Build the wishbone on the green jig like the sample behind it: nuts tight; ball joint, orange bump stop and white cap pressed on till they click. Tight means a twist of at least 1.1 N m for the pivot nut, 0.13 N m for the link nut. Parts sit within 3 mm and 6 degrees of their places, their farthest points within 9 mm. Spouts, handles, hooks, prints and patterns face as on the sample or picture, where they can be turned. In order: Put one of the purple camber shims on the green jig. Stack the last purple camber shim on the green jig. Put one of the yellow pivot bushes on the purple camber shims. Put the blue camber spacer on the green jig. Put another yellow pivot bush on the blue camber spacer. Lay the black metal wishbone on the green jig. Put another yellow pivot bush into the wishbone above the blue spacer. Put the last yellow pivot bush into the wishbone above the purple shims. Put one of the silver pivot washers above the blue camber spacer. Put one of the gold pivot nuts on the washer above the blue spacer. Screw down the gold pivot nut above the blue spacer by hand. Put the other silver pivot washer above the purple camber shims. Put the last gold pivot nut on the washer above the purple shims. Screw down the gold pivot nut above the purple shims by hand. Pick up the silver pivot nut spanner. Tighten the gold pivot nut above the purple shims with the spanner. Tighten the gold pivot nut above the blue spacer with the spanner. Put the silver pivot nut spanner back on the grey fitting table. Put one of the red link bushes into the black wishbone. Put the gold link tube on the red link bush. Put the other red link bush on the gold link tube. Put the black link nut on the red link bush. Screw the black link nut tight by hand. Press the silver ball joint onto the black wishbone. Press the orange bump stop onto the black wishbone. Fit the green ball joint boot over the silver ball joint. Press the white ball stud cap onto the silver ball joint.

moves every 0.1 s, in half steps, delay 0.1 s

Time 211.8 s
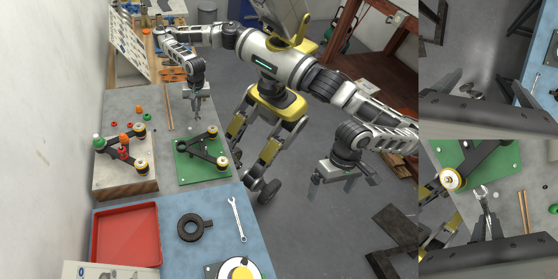C551 R493683440500600499402500480012e453635500 L593661330506597475403500478110e656631361

R536514481500464498500
R532520485500466500500
R519514491498480500500
hold
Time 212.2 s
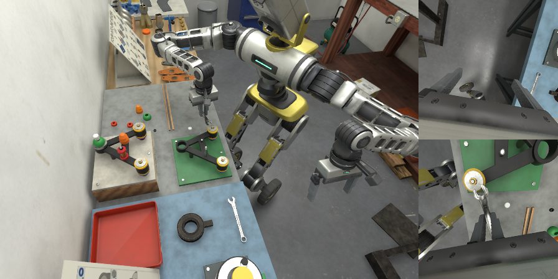C551 R500687437500600499409500458012e453638493 L593661330506597475403500478110e656631361

R500500500500500500500
hold
hold
R502506500500502500500
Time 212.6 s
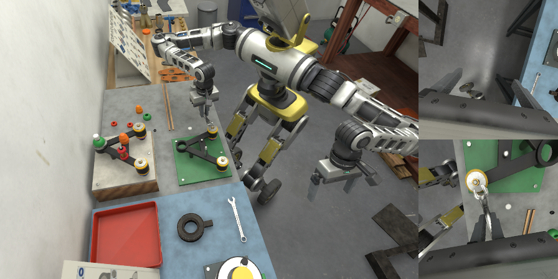C551 R500687437501600499409500458012e454638493 L592661330506597475403500478110e656631361

R504512497
R505510495500502500500
R507506491
R509502491500502500500
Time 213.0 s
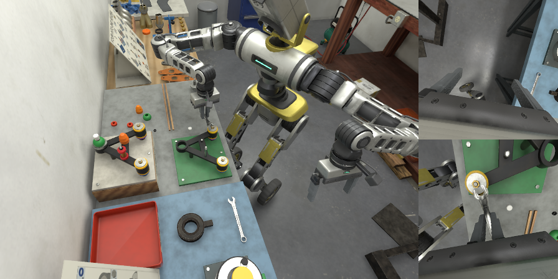C551 R501689436500600499409500459012e454639491 L592661330506597475403500478110e656631361

R511500490500504500500
R511498492498510500500
R510500497500512500500e499494490
R506500499500508500500e499494494
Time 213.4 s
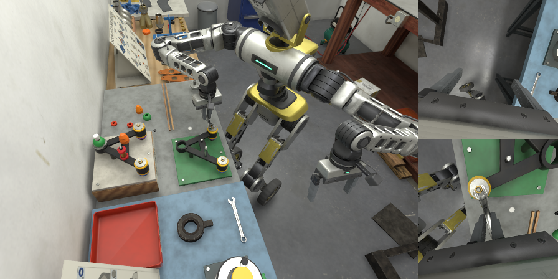C551 R503689434500600499406500465012e454639488 L593661330506597475403500478110e656631361

hold
hold
hold
R502500498500504500500
R506498497500508500500
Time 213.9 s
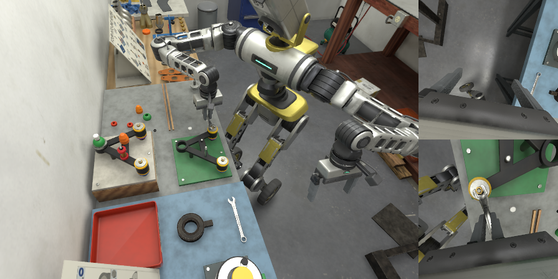C551 R503689434500600499406500467012e454639487 L592661330506597475403500478110e656631361

R510498499500516500500
R510500502500520500500
R506500501500514500500
hold
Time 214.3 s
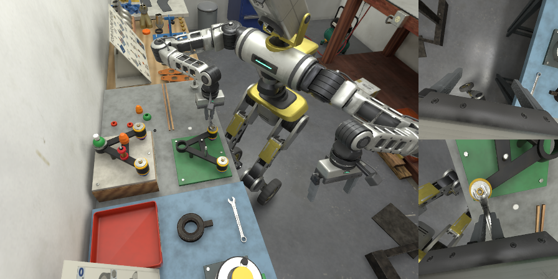C551 R505689434500600499402500478012e454640486 L593661330506597475403500478110e656631361

R500500500
hold
R500500500500502500500
R506500501500514500500
R510500502500524500500
R508500501500516500500
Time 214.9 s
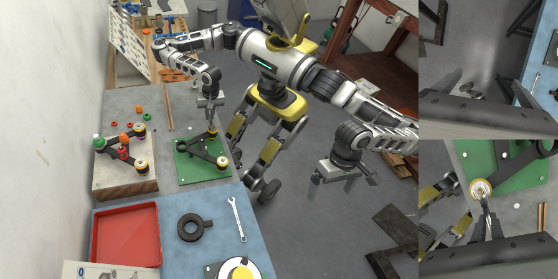C551 R506689435500600499401500485012e455640485 L593661330506597475403500478110e656631361

hold
hold
R506500501500514500500
R512500500500526500500
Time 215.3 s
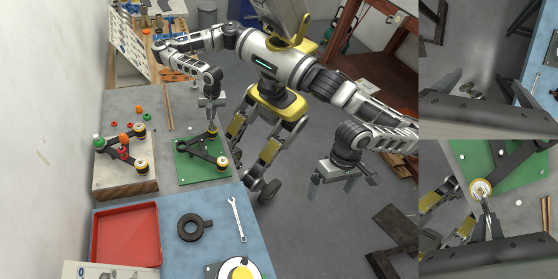C551 R507689435500600499400500491012e455641484 L592661330506597475403500478110e656631361

R510500501500518500500
hold
hold
R504500499500506500500
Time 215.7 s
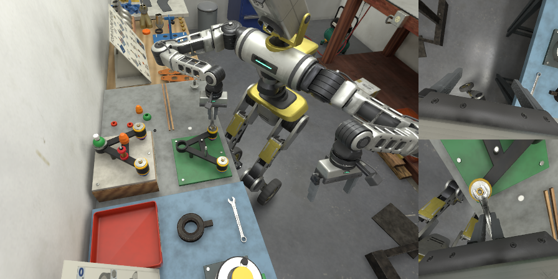C551 R509689435500600499400500502012e455641483 L592661330506597475403500478110e656631361

R506500499500512500500
R504500499500510500500
R502500500
hold
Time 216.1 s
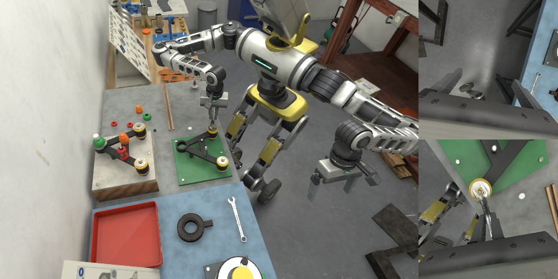C551 R510689435500600499400500508012e455642482 L593661330506597475403500478110e656631361

hold
R504500499500506500500
R506500499500512500500
R504500499500510500500
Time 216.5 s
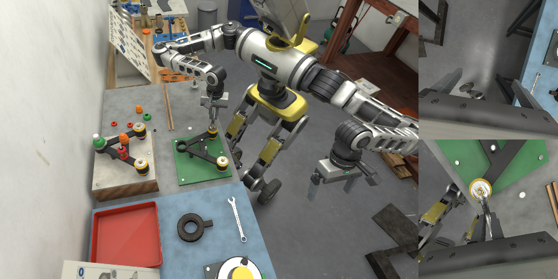C551 R510689435500600499401500513012e456642482 L592661330506597475403500478110e656631361

R502500500
hold
hold
R504500499500506500500
R506500499500512500500
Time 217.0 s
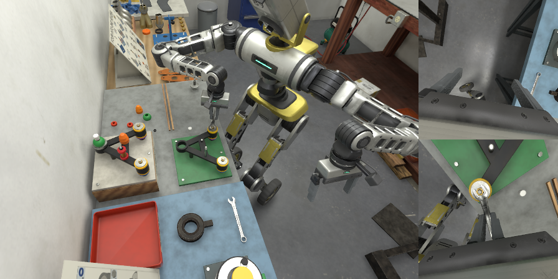C551 R511689435500600499401500515012e456642481 L592661330506597475403500478110e656631361

hold
R502500500
hold
hold
R504500499500508500500
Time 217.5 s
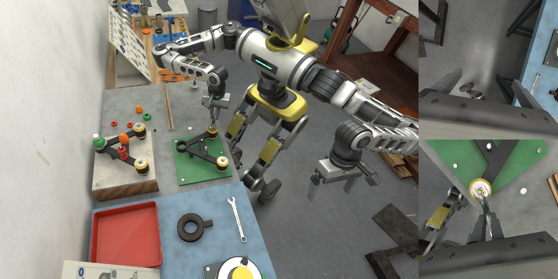C551 R511689435499600499402500520012e456643480 L592661330506597475403500478110e656631361

R508500499500514500500
R506498499502510500500
hold
R500500500500500498500
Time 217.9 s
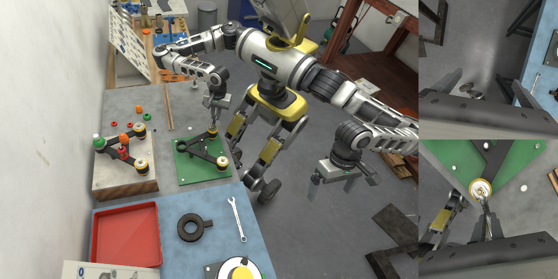C551 R512689435499600499404500527012e456643479 L592661330506597475403500478110e656631361

hold
hold
R504500497500506500500
R508500497500512502500
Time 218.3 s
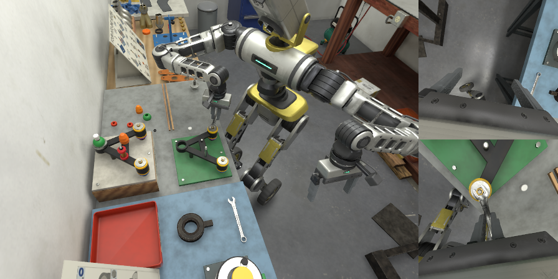C551 R512689435500600499404500527012e456643479 L592661330506597475403500478110e656631361

R506500497500510500500
hold
hold
R504500499500506500500
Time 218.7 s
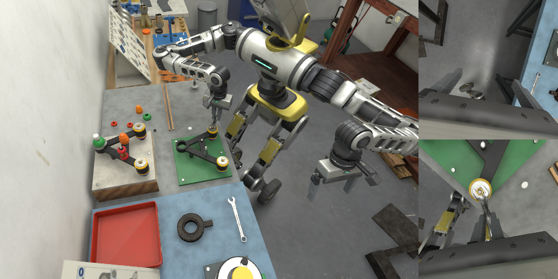C551 R513689434500600499406500533012e457644478 L592661330506597475403500478110e656631361

R506500497500512500500
R506500497500508500500
hold
hold
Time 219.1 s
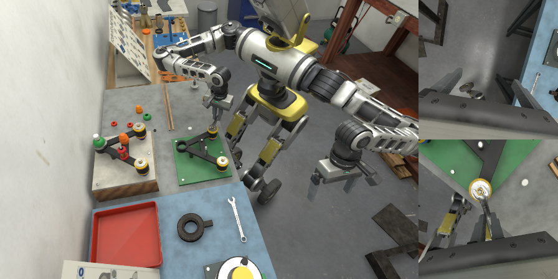C551 R514689434499600499408500539012e457644477 L592661330506597475403500478110e656631361

R498500500500494500500
R494500503500488500500
R497498507500490500500
R500498514
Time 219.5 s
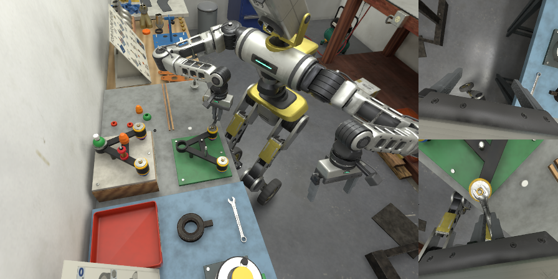C551 R513689434500600499406500534012e457644478 L593661330506597475403500478110e656631361

R501500522
R502500526
R500500516
R501500506
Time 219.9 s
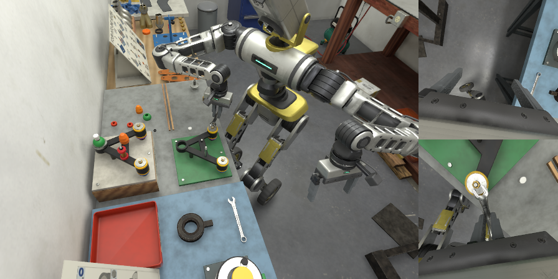C551 R514689439499600499406500533012e456644481 L592661330506597475403500478110e656631361

hold
hold
R500482500
R498466498500496500500
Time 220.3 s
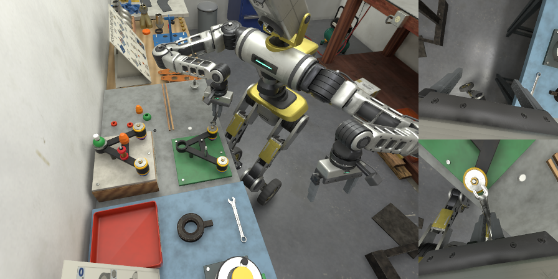C551 R514687439500600499406500534012e456643481 L592661330506597475403500478110e656631361

R495468495500484500500
R493480491500470500500
R490488487500464500500
R487492484500462500500
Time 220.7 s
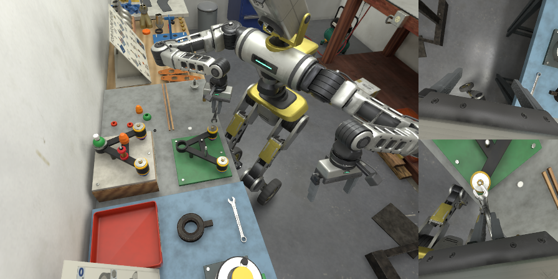C551 R512682437500600499401500515012e455640480 L592661330506597475403500478110e656631361

R485494484500462500500
R485494484500462500500
R485496484500462500500
R485498482498462500500e496486503
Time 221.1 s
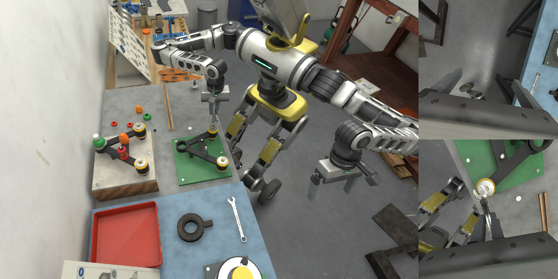C551 R509681434500600499401500486012e455638480 L592661330506597475403500478110e656631361

R485498482498464500500e496488503
R485498484500464500500
R485498484500462500500
R485498484500462500500
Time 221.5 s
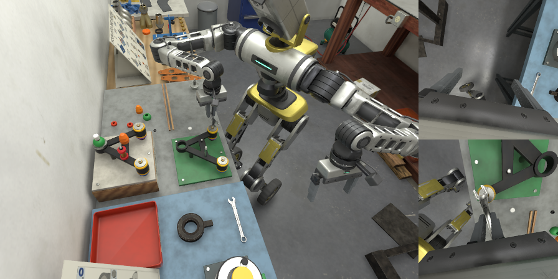C551 R506681430500600499409500458012e455636481 L593661330506597475403500478110e655631361

R485500484500462500500
R485500484500462500500
R485500484500462500500
R485500482500462500500
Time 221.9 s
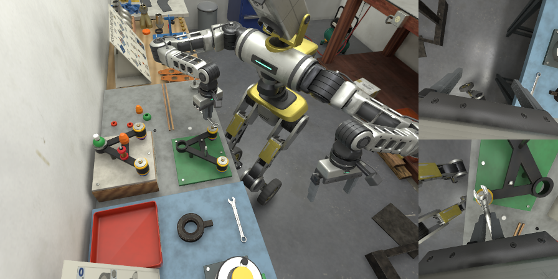C551 R502681426501600499425500434012e455636480 L592661330506597475403500478110e655631361

R485502484500462500500
R485502484500462500500
R485502484500462500500
R485502484500462500500
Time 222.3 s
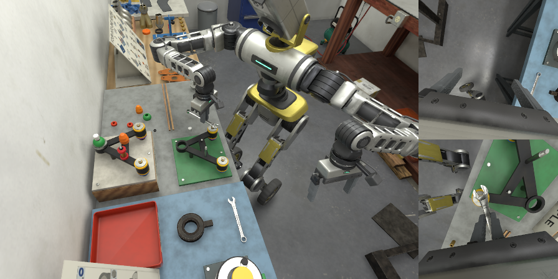C551 R499681423501600500447500415012e455636480 L592661330506597475403500478110e655631361

R485502484500462500500
R485504484498462500500
R485504484498462500500
R485504484500462500500
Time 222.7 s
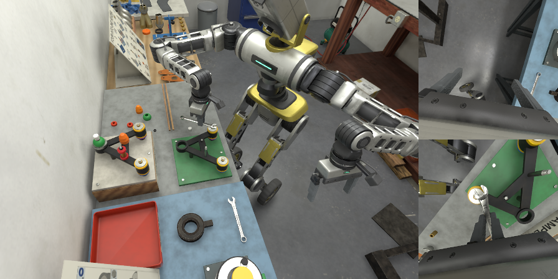C551 R496682419501600499473500404012e455636479 L592661330506597475403500478110e655631361

R485506484500462500500
R485506484500464500500
R488508486500464500500
R488510486500462500500
